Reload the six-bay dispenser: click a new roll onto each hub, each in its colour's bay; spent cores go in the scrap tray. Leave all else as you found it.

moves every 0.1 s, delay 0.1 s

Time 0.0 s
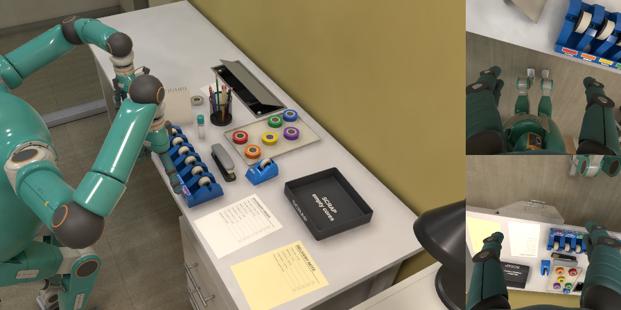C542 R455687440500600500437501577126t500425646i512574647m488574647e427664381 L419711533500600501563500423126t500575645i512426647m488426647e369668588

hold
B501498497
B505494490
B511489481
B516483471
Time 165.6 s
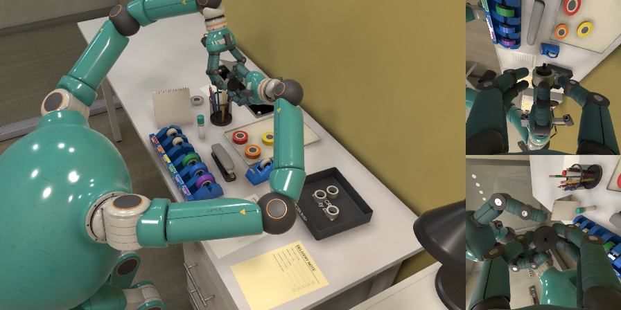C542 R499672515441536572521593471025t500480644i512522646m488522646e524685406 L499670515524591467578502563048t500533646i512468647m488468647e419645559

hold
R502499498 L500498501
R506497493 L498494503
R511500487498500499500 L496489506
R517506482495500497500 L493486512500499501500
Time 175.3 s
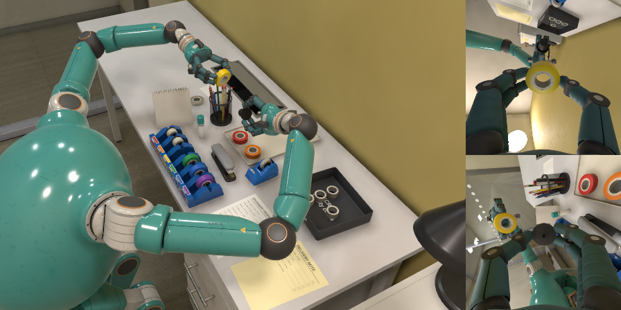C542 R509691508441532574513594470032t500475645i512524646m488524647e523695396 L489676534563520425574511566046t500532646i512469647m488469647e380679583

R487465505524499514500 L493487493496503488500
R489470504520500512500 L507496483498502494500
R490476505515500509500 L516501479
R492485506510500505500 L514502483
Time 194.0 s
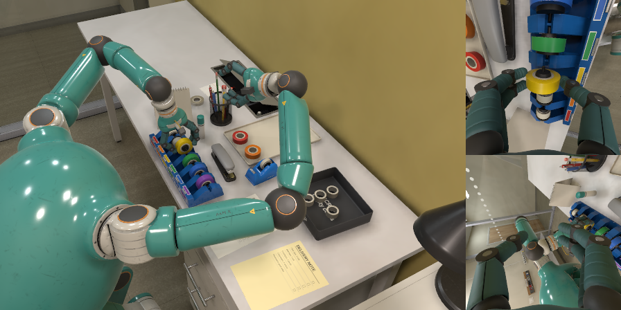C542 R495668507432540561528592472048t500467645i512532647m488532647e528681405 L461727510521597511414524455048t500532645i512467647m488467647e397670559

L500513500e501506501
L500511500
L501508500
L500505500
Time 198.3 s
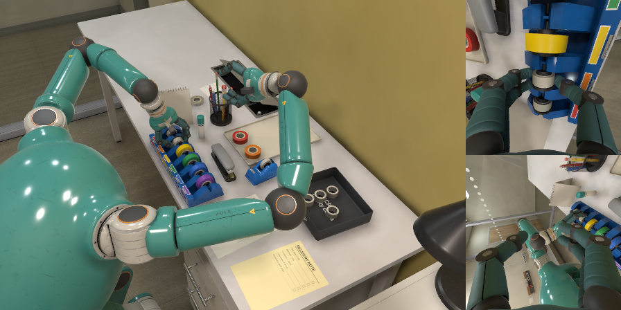C542 R495667506432540561528592472048t500467645i512532647m488532647e528681405 L455733522530594516416534457032t500524646i512476647m488475647e381674563

Li500513496m500516495
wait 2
L500497500
L500492500
L500482500499499500500
L501474500498496500500
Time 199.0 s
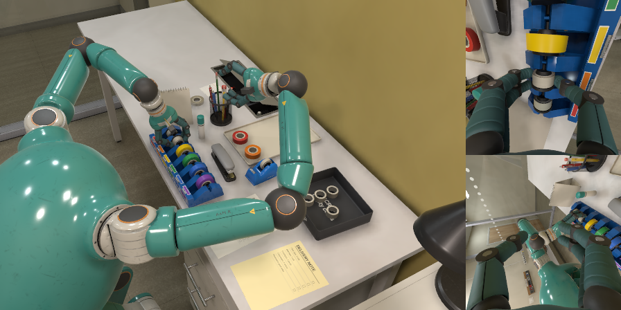C542 R495667507432540561528592472048t500467645i512532647m488532647e528681405 L455731522530594516416534457031t500524646i512476646m488475647e381673563

L504471500495488499500
L507472499491479497500
L510476499487471496500
L512480498484465496500e505491497
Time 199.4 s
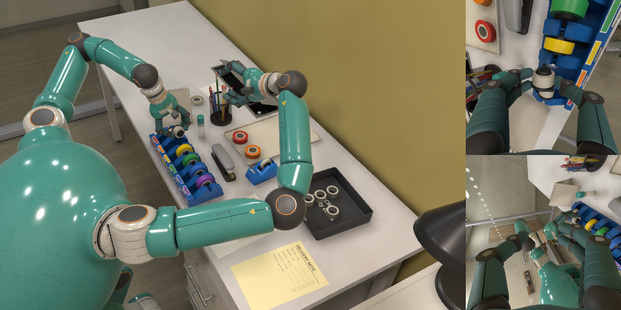C542 R495667506432540561528592472048t500467645i512532647m488532647e528681405 L456720522529595514426531440031t500524646i512476646m488475647e381669562

L513482498483462497500
L512482498483462497500
L512482499483462498500
L512481499483462498500
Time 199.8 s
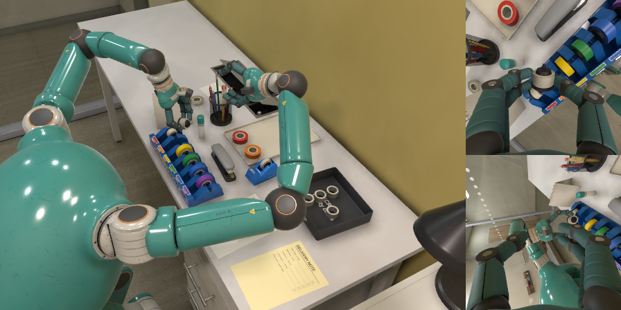C542 R495667506432540561528592472048t500467645i512532647m488532647e528681405 L461711521528596505472514405031t500524646i512476646m488475647e384666560

L512481498483462499500e506491496
L512481498483462500500e506491496
L512481498484462501500e506491496
L511481499483462502500
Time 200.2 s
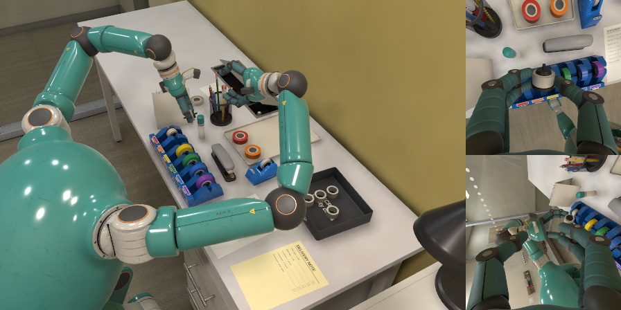C542 R495667506432540561528592472048t500467645i512532647m488532647e528681405 L467703520529596497529488405031t500524646i512476646m488475647e386663559

L511480499483462503500
L512480498483462504500
L512481498483462504500
L511481499483463505500e507489494
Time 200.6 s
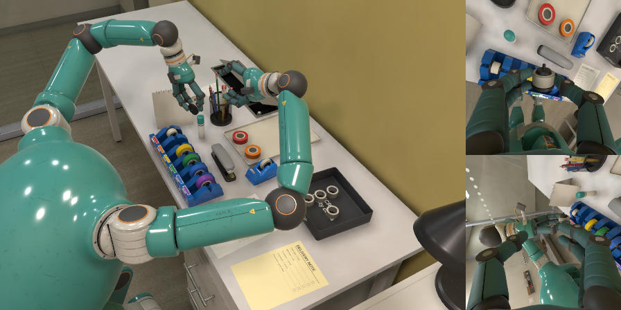C542 R495667507432540561528592472048t500467645i512532647m488532647e528681405 L472694519529595489576470442031t500524646i512476646m488475647e390659557

L511480499483463506500e507487493
L512479498484462507500
L511480498484462508500
L511480499483463508500
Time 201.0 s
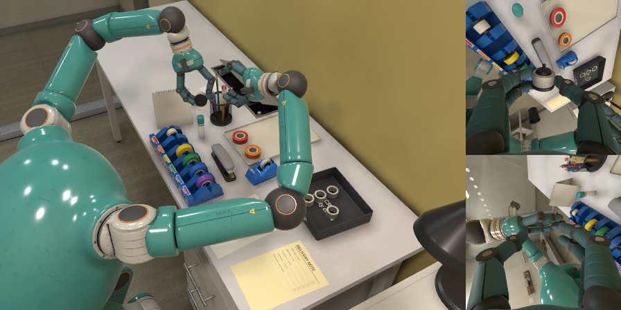C542 R495667506432540561528592472048t500467645i512532647m488532647e528681405 L477685518529594481596471501031t500524646i512476646m488475647e393655554

L511479499483463509500
L512479498484465510500
L513480495487471508500
L514483492490478506500
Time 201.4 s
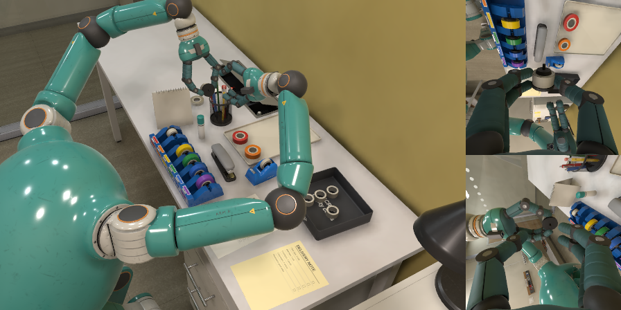C542 R495667507432540561528592472048t500467645i512532647m488532647e528681405 L482676517528592474582491557031t500524646i512476646m488475647e398650551

L512489492494488504500
L509494494498495502500
L504497496500499500500
hold
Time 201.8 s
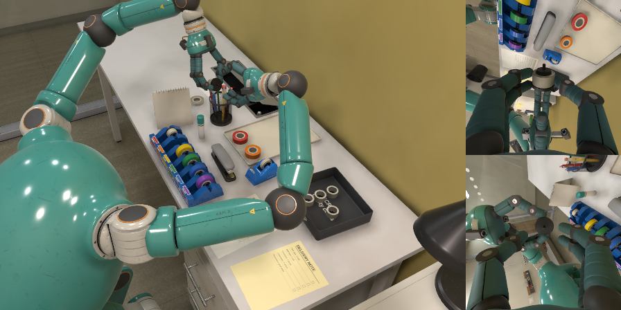C542 R495667506432540561528592472048t500467645i512532647m488532647e528681405 L487671514528591471568502574031t500524646i512476646m488475647e403647547

hold
hold
hold
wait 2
R496502503
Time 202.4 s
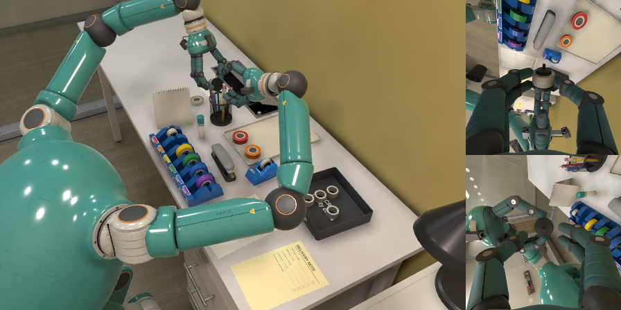C542 R495667506432540561528592472048t500467645i512532647m488532647e528681405 L487670514529591471568502573031t500524646i512476646m488475647e403647547

R491505507
R486508511500500501500
R485509513t500504500i500495500m500495500
R487508512t500512500i500488500m500488500
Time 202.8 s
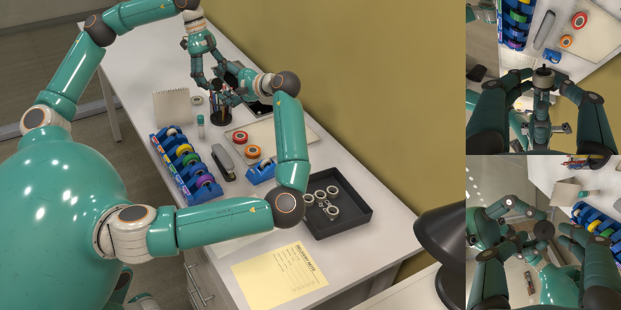C542 R490670510431539561528592472048t500467645i512532647m488531647e528682407 L487670514529591471568502573031t500524646i512476646m488475647e403647547

R490505508i500488500m500488500
R495503504t500512500i500487500m500487500
Rt500503499i500497499m500497499
Rt500521491i500484493m500484493
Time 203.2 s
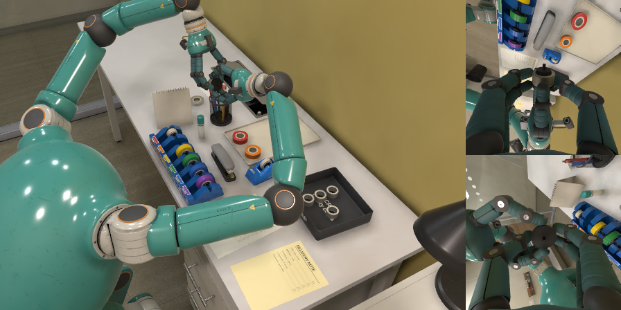C542 R487672513431539561528592472029t500476646i512522648m488522648e528683410 L487670514529591471568502573031t500524646i512477646m488475647e403647547

Rt500537479i500471486m500472486
Rt500543472i500465482m500465482
hold
Rt500542473i500464482m500464482
hold
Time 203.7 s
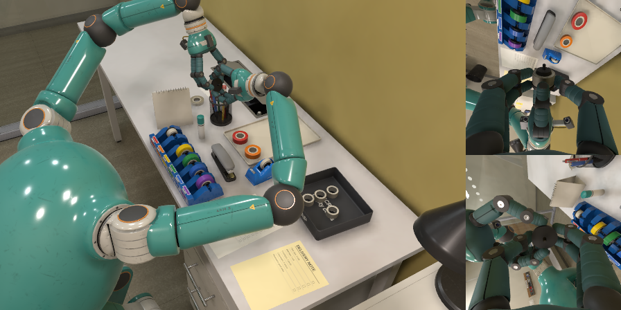C542 R487672513431539561528592472025t500479644i512521646m488521646e528683410 L487670514529591471568502573031t500524646i512477646m488475647e403647547

Ri500463481
hold
Lt500491497i500506498m500508498
Lt500499500i500501500m500501500
Lt500502500i500499500m500498500
Lt500502500i500497500m500497500
Lt500503500i500496500m500496500
Lt500508500i500492500m500493500
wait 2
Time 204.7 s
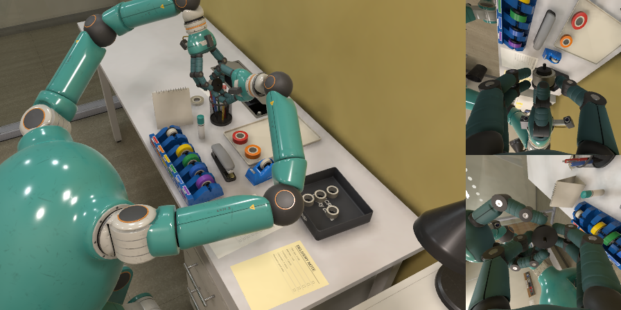C542 R487672513431539561528592472025t500479644i512521646m488521646e528683410 L487670514529591471568502573041t500529646i512472646m488470647e403647547

Lm500499499
hold
R502498498 L500498501
R507496494 L498493502
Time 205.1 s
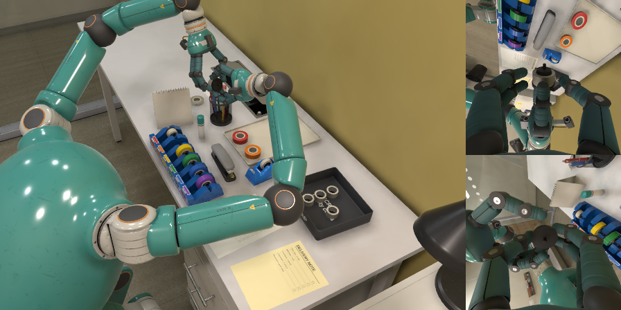C542 R487672513431539561528592472025t500479644i512521646m488521646e528683410 L487670514529591471568502573050t500534646i512467646m488467646e403647547

R515498488499500499500 L495489505e496493497
R524504482496501497500 L491487510500499501500
R530513480492502495500 L494495512501496503500t500504499i500495500m500495500
R534525481488502493500e501491488 L503513510501492506500
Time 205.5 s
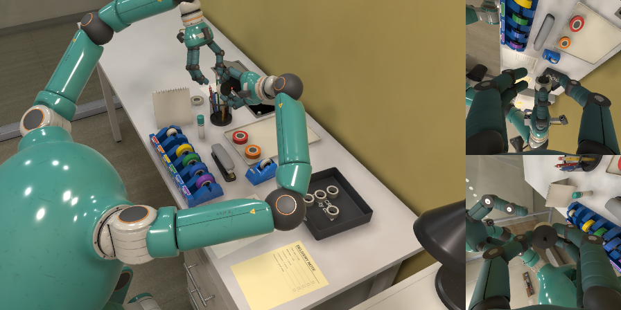C542 R495672507433543560530590468025t500479644i512521646m488521646e528682406 L485666517528592472567502574050t500534646i512467646m488467646e402645546

R537534482485502492500 L514531506502489508500i500496500
R539535481484503491500 L523543502502486509500t500502500e521507495
R539533480485504490500 L528547499503485510500
R540533479485504490500 L529551499504484510500
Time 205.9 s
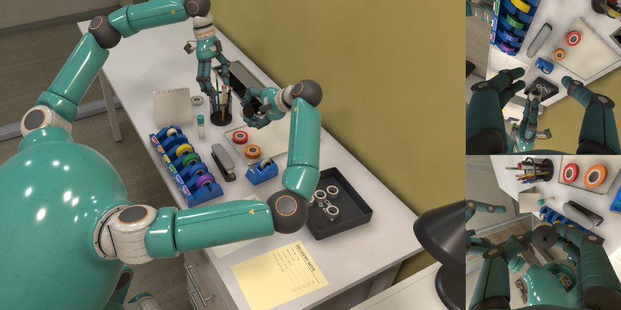C542 R512687499442564551539577449025t500479644i512521646m488521646e528679401 L491680519521595479552508585058t500538645i512463646m488463646e407648544

R541533479485504490500 L530551499504483509500
R541529478486505490500 L530549499504483509500
R541527477486505489500 L530549498505483509500
R543525476486505489500 L530549498506483508500
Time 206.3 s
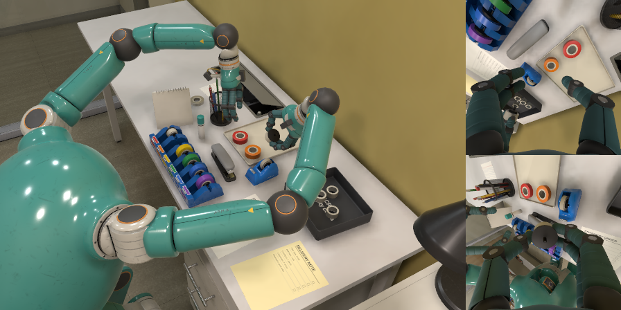C542 R530701489456581539544557431025t500479644i512521646m488521646e528678400 L504702519511599489527508596059t500539645i512463646m488463646e422654538

R544524476487505489500 L528548499506484507500
R544523475487505489500 L524546500505486506500
R544521474487505489500 L517538499504489504500
R545518474487506489500 L509526500503494502500
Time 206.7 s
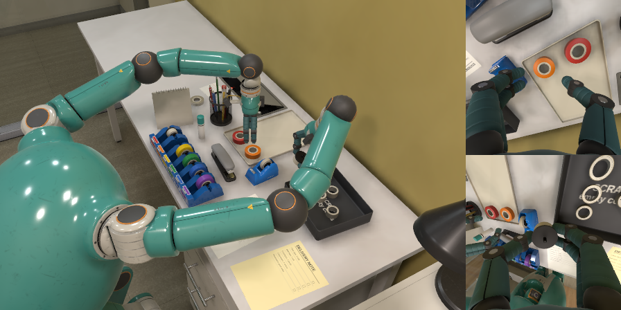C542 R550712477473593524546535418025t500479644i512521646m488521646e528677401 L515723519502600498504502600059t500539645i512463646m488463646e438665525

R545516474488506488500 L504515500
R545515474488506488500 L501506500
R543514475489505489500 L500502500500500500500
R537514479490504490500
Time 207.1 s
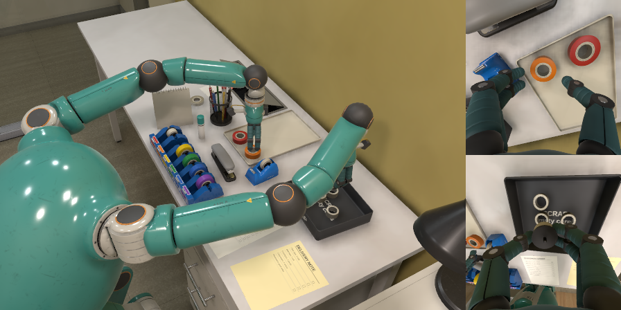C542 R571719465490599508542512410025t500479644i512521646m488521646e528676404 L517728519501600500501500600059t500539645i512463646m488463646e441670521

R527513485493503492500
R514510492496502495500
R506507497
hold
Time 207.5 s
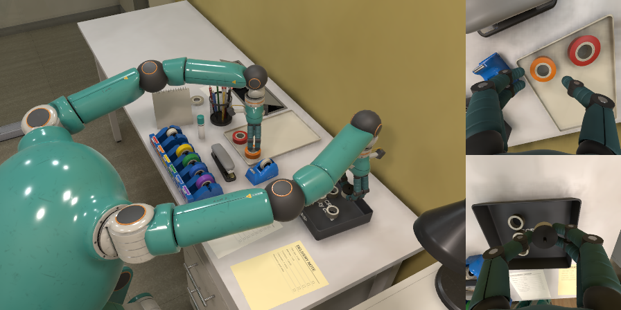C542 R581724460500600500540500408025t500479644i512521646m488521646e527677408 L517728519501600500501500600059t500539645i512463646m488463646e442670521

hold
hold
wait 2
R499505500 L500504500
R498512500499500500500 L500510500
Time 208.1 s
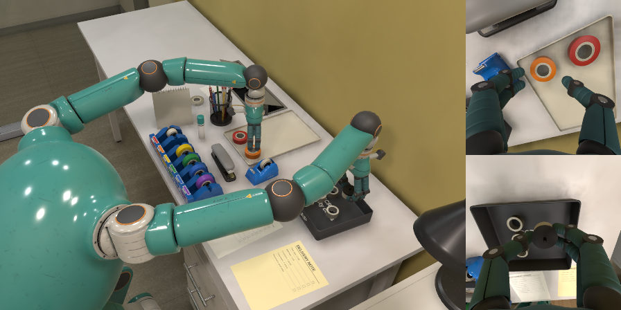C542 R581724460500600500539500408025t500479644i512521646m488521646e527677408 L517728519501600500501500600059t500539645i512463646m488463646e442670521

R498520500 L501517500
R499526501499500499500 L501520500
R499524500 L500516502
R500518500 L499510505
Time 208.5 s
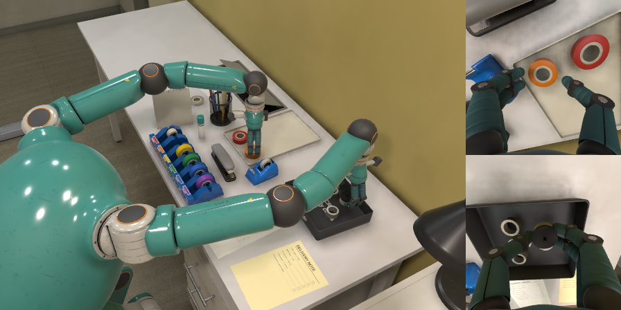C542 R580732460501600498539498408025t500479644i512521646m488521646e528681406 L517735519501600500501500600059t500539645i512463646m488463646e442673522

R500513500 L500506506
R500511500 L500505505
R500512500 L501505502
R501508500 L501504501t500496500i500504500m500504500
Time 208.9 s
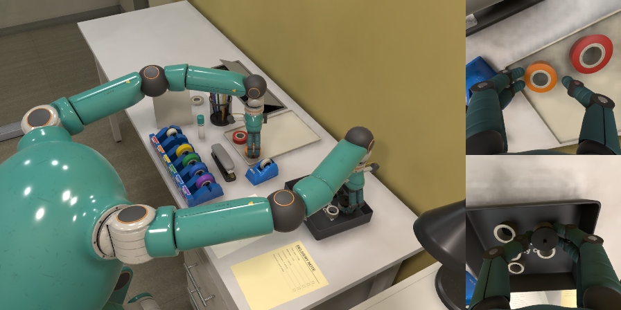C542 R580738460501600498539498408025t500479644i512521646m488521646e528684405 L517738521501600500501500600059t500539645i512463646m488462646e442675523

L500502499t500488500i500512500m500512500
R500501500 L499502499t500488500
Lt500488500i500512500m500512500
Lt500491498i500506499m500505499
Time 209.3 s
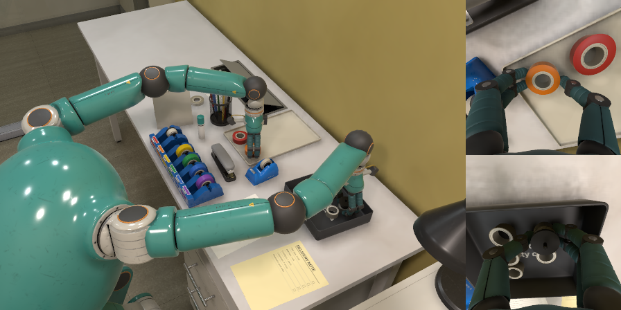C542 R580740460501600498539498408025t500479644i512521646m488521646e529685405 L517739521501600500501500600048t500533646i512468647m488468647e442676523

Lt500472490i500520494m500520494
R500501500 Lt500456477i500533486m500533487
Lt500453474i500538484m500537485
Lt500453474i500539484m500539484
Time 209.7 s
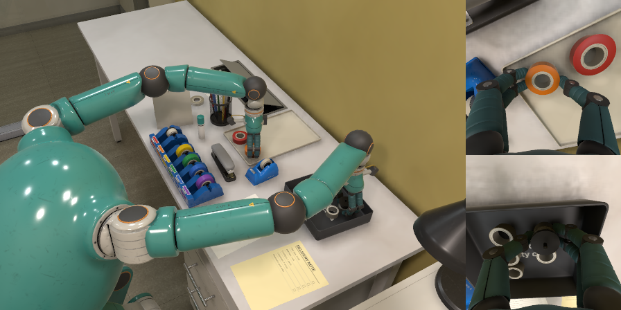C542 R580740460501600498539498408025t500479644i512521646m488521646e529685405 L517739521501600500501500600044t500530645i512469646m488469646e442676523

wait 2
R500499500t500537479i500467484m500467484 Lt500458479i500535487m500535487
R500498500t500527487i500476490m500476490 Lt500463484i500531490m500530490
Rt500510497i500491498m500491498 Lt500468487i500526492m500526492
Rt500499500i500501500m500501500 Lt500474491i500521494m500521494
Rt500499500i500502500m500502500 Lt500477493i500519495m500519495
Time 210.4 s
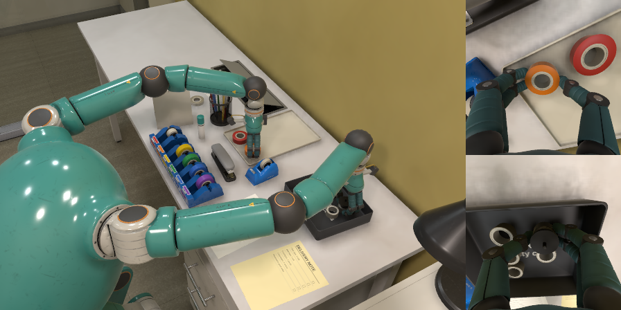C542 R580740460501600498539498408027t500478644i512522646m488521646e529684405 L517739521501600500501500600045t500531645i512469647m488469646e442676523

Rt500498500i500503500m500503500 Lt500479494i500517496m500517496
Rt500497500i500503500m500503500 Lt500480494
Rt500493501i500506500m500507500 Lt500481495i500516497m500516497
Lt500482495m500515497
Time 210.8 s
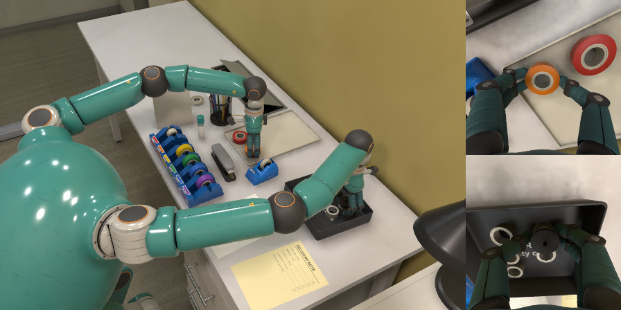C542 R580739460501600498539498408033t500475645i512525647m488525647e529684405 L517739521501600500501500600046t500531645i512469647m488469646e442676523

Rt500496501m500504500 Li500515497
Rt500499500 Lm500514497
R500499500 Lt500483496
R500495500
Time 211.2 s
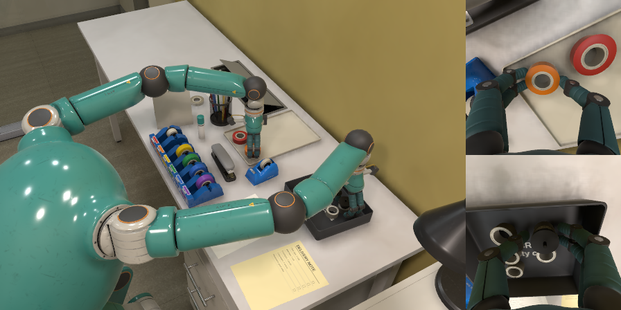C542 R580739460501600498539498408044t500469646i512530647m488530647e529684405 L517739521501600500501500600046t500532645i512469647m488469647e442676523

R500490500 Li500514497
R500488500
R500488500
R500493500
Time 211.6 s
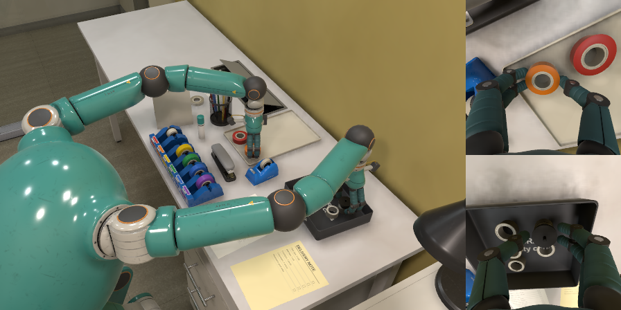C542 R580735460501600498539498408044t500469645i512530647m488530647e528683406 L517739521501600500501500600046t500532645i512469647m488469647e442676523

hold
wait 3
R501500501t500508500i500491500m500491500
R501500501501500501500t500505500i500495500m500495500
Rt500505500i500495500m500495500
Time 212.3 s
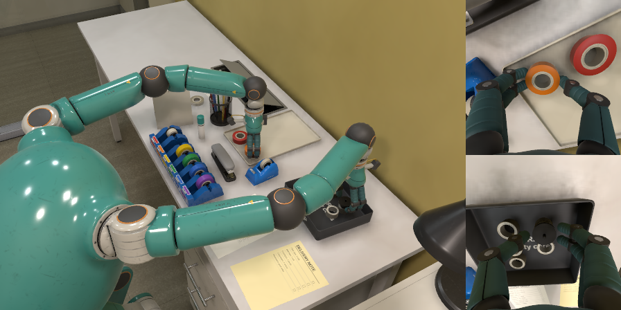C542 R580734460501600498539498408041t500471645i512529647m488529647e528682406 L517739521501600500501500600046t500532645i512469647m488469647e442676523

Rt500499500m500499500
Rt500503499i500497499m500497499
Rt500507498i500495498m500494498
Rt500510497i500493498m500493498
hold
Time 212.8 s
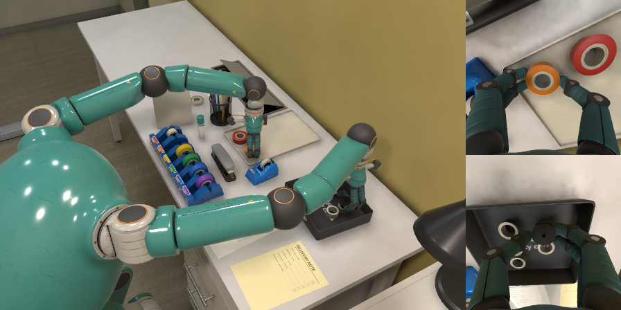C542 R580734460500600499539499408033t500474645i512524646m488524646e528682406 L517739521501600500501500600046t500532645i512469647m488469647e442676523

hold
R501497500t500508498 L501495500
R500492500 L500488500
R498483501 L498478499498502497500
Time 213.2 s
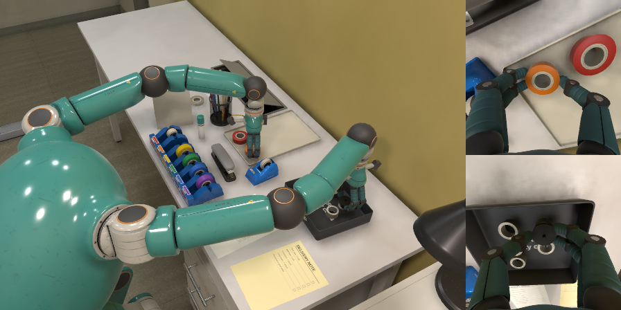C542 R580734460500600499539499408032t500475645i512524646m488524646e528682406 L517739521500600500501500600046t500532645i512469647m488469647e442676523

R495475503502499501500 L495473499495504494500
R485475510505498504500 L490475498490507488500
R474481517507497508500e499491495 L486480496486510482500e455486549
R463488524511497512500 L482479496485512478500
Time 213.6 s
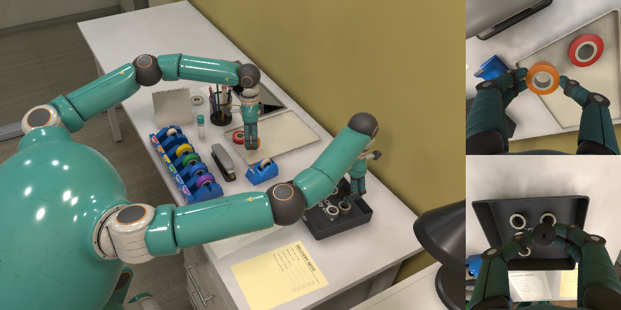C542 R577724462498600503541503409032t500475645i512524646m488524646e528678406 L515729520510599492508507599046t500532645i512469647m488469647e434669532

R456491529514496514500 L480475496485513477500
R453492530515495515500 L478471498485512476500
R453491530516495515500 L477467500486511475500
R453488530516495515500 L474462502487511473500
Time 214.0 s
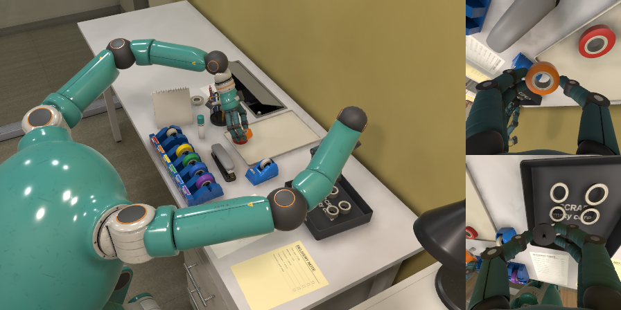C542 R559720474478595520543528414032t500475645i512524646m488524646e528679402 L507718517538586466531522592046t500532645i512469647m488469647e411669552

R454485529517496514500 L472459504488510473500
R454482528518496514500 L470457507489509474500
R455480527518496515500 L468455509490508474500
R456478527518496515500 L467455511491506475500
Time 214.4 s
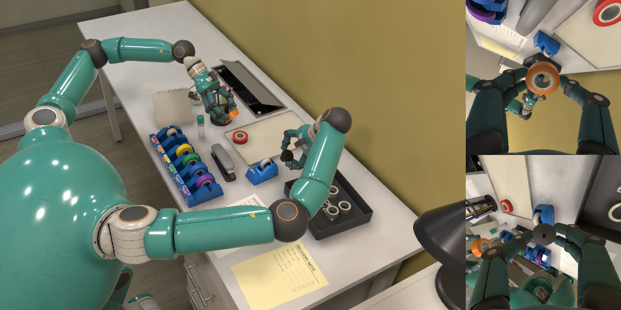C542 R537713487457581540540557428032t500475645i512524646m488524646e529683398 L496700518561557445554521582046t500532645i512469647m488469647e386676562

R456475526519496515500e501511497 L467456512492505476500
R457472524520496515500 L468458512493504477500
R459469522521497515500 L472463510494503480500
R461467520523498515500 L484474504496503485500
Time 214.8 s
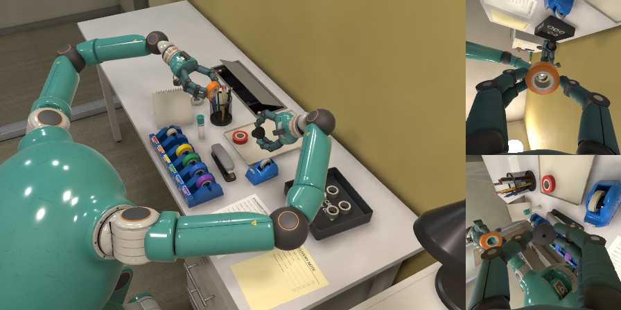C542 R517701499439555556528582450032t500475645i512524646m488524646e529689397 L481679523572525435565509575046t500532645i512469647m488469647e366682564

R463465517523498516500 L495485498497502491500
R466464514523498516500 L502494496
R469464512523499516500 L504499497
R473469510521500514500 L503500498
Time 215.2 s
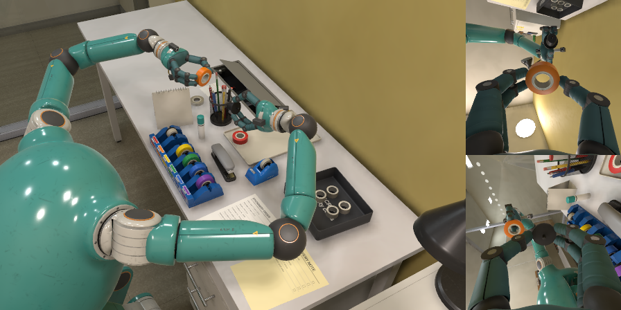C542 R500685506428518567507598482032t500475645i512524646m488524646e529699397 L477671524573511433568502574046t500532645i512469647m488469647e362685564

R478476509516500511500
R485486508509500506500 L500500500500500499500
R490493506504500503500
R495498503
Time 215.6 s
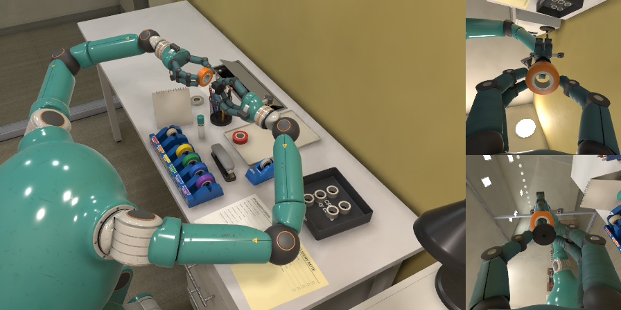C542 R491673510427490568491599505032t500475645i512524646m488524646e527708402 L478671523573511433568502574046t500532645i512469647m488469647e363685564

R499500501
hold
hold
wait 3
L502501497
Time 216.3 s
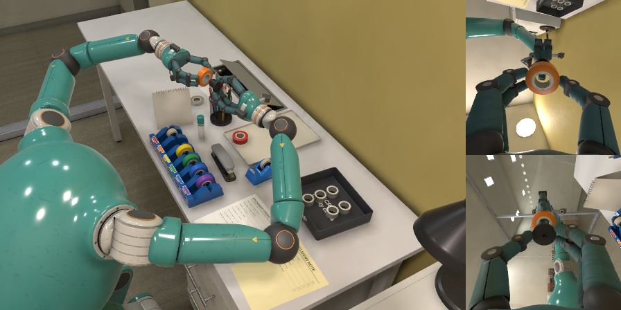C542 R489673511427489568490599506032t500475645i512524646m488524646e527709403 L478671523573511433568502574046t500532645i512469647m488469647e363685564

L505501494500501500500
L509501492500502500500
L511502491
L510502491
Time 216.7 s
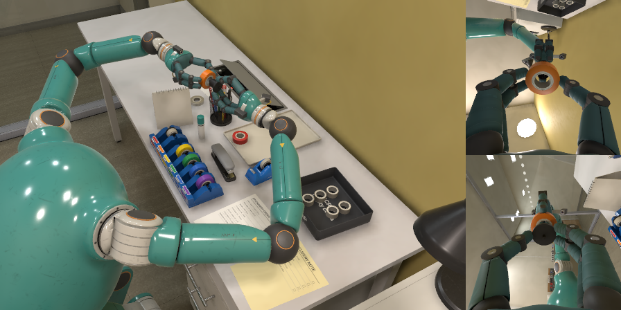C542 R489673511427489568490599506032t500475645i512524646m488524646e527709403 L481672520572511431569502572046t500532645i512469647m488469647e366686564

L508501492499500500500
L506501494
L504501496
hold
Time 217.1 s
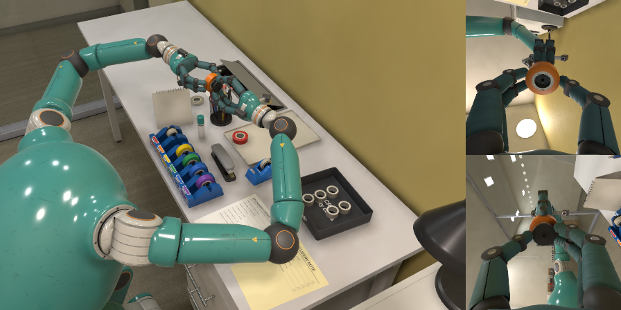C542 R489673511427489568490599506032t500475645i512524646m488524646e527709403 L484672517572510431569502572046t500532645i512469647m488469647e370687565

hold
L500500500
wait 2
Rt500504499i500497499m500497499 Lt500471490i500523493m500523493
Rt500499500i500499500m500499500 Lt500457479i500535487m500535487
Rt500498500i500502500m500502500 Lt500453474i500539484m500539484
Rt500497500i500503500m500503500
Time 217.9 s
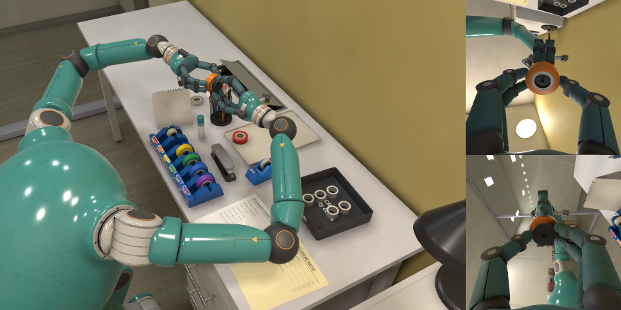C542 R489673511427489568490599506034t500474645i512525646m488525646e527709403 L484672517572510431569502572045t500531645i512469646m488469646e370687565

Rt500497500i500504500m500504500 Li500539484
Rt500493500i500508500m500508500 Lm500539484
Rt500488500i500513500m500513500
Rt500489500
